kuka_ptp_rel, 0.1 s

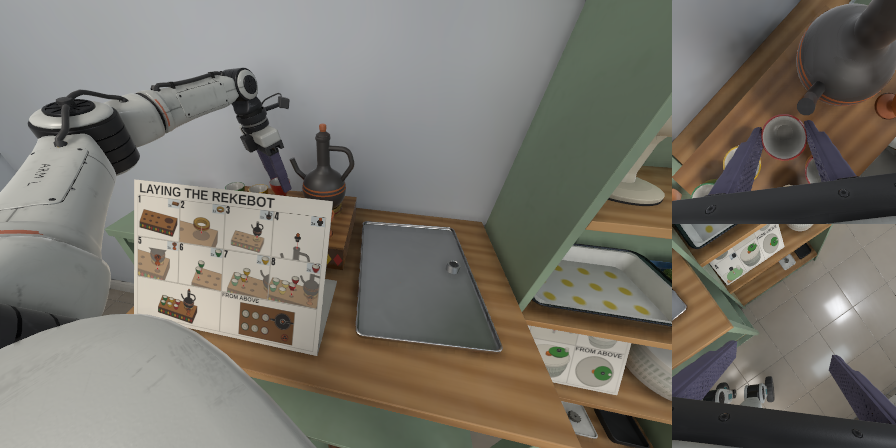R joints 144 68 -104 119 -68 106 -114, 366 -321 316, 25 -7 -97, -26 -97 0, 128. L joints 115 67 -114 55 104 -83 -24, 524 593 167, 23 -5 -97, -19 -98 1, 57. Torso joints 393. Base. Head 40 37. Camera 137 56 497, 61 52 -60, 65 -76 0

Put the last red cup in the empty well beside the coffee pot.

L: PTP_REL {A1 -1.07, A2 -0.84, A3 0.17, A4 -1.99, A5 0.63, A6 0.36, A7 -1.19}
L: GRIP(46.7)
